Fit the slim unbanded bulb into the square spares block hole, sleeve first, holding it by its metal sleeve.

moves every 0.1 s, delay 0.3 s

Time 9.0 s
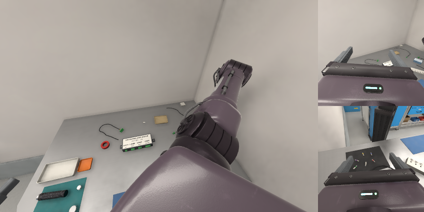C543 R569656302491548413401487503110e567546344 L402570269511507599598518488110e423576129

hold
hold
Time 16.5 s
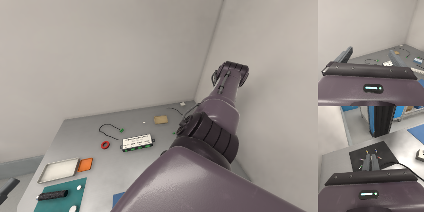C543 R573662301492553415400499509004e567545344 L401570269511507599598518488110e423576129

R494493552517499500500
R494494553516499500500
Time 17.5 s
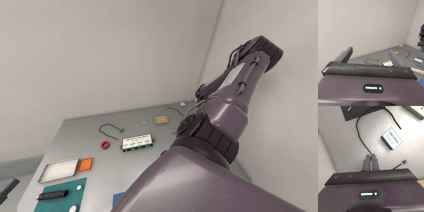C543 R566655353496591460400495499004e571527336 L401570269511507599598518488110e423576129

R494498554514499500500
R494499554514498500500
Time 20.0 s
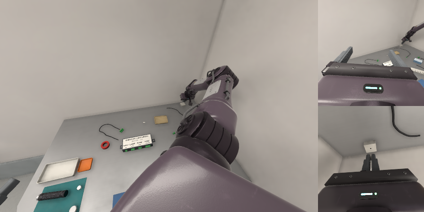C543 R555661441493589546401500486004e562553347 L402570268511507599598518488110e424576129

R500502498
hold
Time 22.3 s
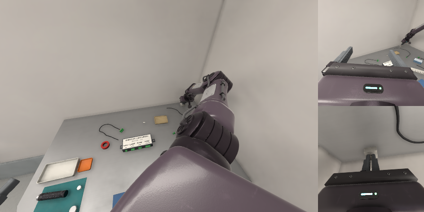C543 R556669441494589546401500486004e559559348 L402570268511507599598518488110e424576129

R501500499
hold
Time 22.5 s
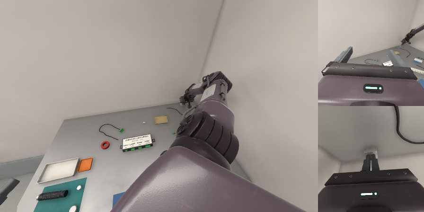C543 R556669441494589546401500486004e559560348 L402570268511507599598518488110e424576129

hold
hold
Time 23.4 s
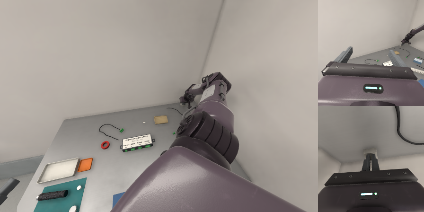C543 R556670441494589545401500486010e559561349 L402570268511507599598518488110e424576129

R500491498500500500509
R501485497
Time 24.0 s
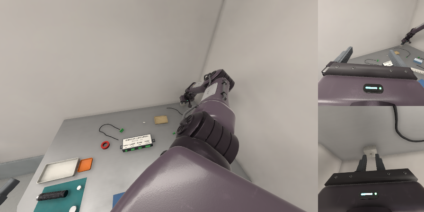C543 R556666440494589545401500486033e560557348 L402570268511507599598518488110e424576129

R501478491500500501516
R500487494
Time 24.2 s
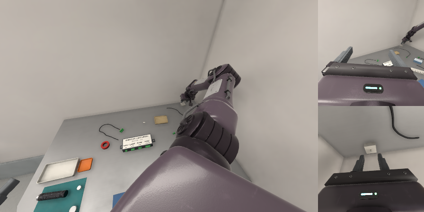C543 R556659438494589545401501486048e563552347 L402570268511507599598518488110e424576129

R500494497
hold
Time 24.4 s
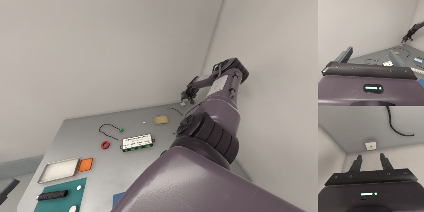C543 R556653437494589545401501486062e565545345 L402570268511507599598518488110e424576129

hold
hold
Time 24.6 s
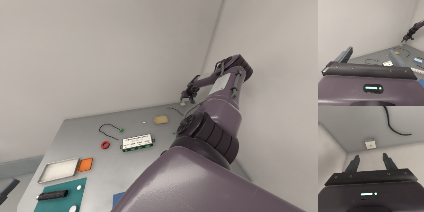C543 R556651436494589545401500486070e566542344 L402570269511507599598518488110e423576129

hold
hold
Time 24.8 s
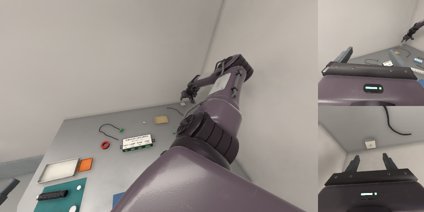C543 R556651436494589545401500486070e566542344 L402570269511507599598518488110e423576129

hold
hold
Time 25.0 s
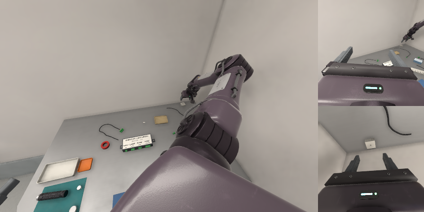C543 R556651436494589545401500486070e566542344 L402570268511507599598518488110e424576129

hold
hold
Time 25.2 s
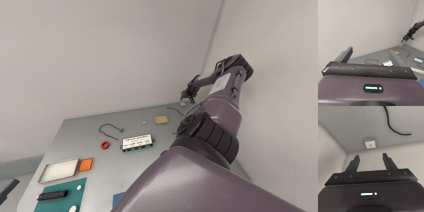C543 R556651436494589545401500486070e566542344 L402570268511507599598518488110e424576129

hold
hold
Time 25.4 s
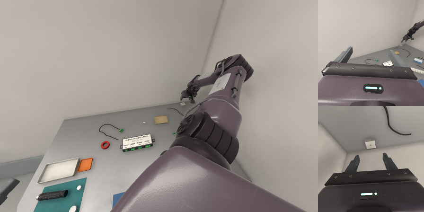C543 R556651436494589545401500486070e566542344 L402570268511507599598518488110e424576129

hold
hold
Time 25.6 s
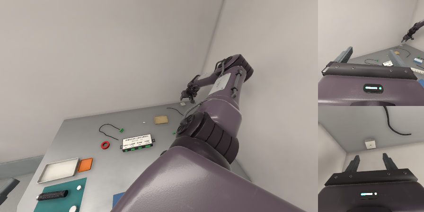C543 R556651436494589545401500486070e566542344 L402570268511507599598518488110e424576129

done
